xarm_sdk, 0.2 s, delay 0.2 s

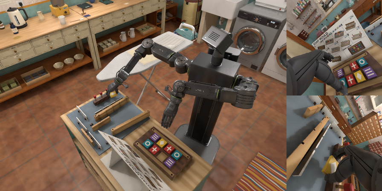R 357 -631 900, -11 -18 -98, 87 -50 0, 49, tips 13 7 104, 20 68 105, 5 68 105, -8 35 47, -18 35 43. L 489 -91 1092, 0 0 -100, -100 0 0, 81, tips 13 10 103, 18 -89 104, 3 -90 105, -11 -90 102, -24 -88 86. Base. Camera 1118 190 1936, -59 -41 -70, -56 83 -2
right.set_servo_cartesian([357.5, -630.6, 899.7, -179.9, 12.1, 60.0])
right.set_gripper_position(512)
right.move_thumb(12.6, 7.2, 104.4)
right.move_index(19.7, 68.4, 105.0)
right.move_middle(4.8, 68.4, 105.2)
right.move_ring(-8.1, 35.0, 47.5)
right.move_little(-18.1, 34.6, 43.0)
left.set_servo_cartesian([488.8, -91.1, 1092.5, 179.9, 0.1, -89.9])
left.set_gripper_position(850)
left.move_thumb(12.6, 10.3, 103.3)
left.move_index(17.7, -89.0, 104.3)
left.move_middle(3.3, -89.5, 105.3)
left.move_ring(-10.6, -90.1, 102.1)
left.move_little(-23.6, -87.9, 85.7)
base.move(0.0, 0.0, 0.0)

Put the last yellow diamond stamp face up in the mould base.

right.set_servo_cartesian([359.9, -623.2, 933.4, -179.8, 12.1, 69.4])
right.set_gripper_position(357)
right.move_thumb(13.6, 30.5, 100.8)
right.move_index(18.9, 57.2, 103.5)
right.move_middle(4.5, 56.2, 102.3)
right.move_ring(-8.2, 35.3, 47.2)
right.move_little(-17.9, 34.8, 42.7)
left.set_servo_cartesian([488.8, -90.9, 1092.5, 179.9, 0.1, -89.9])
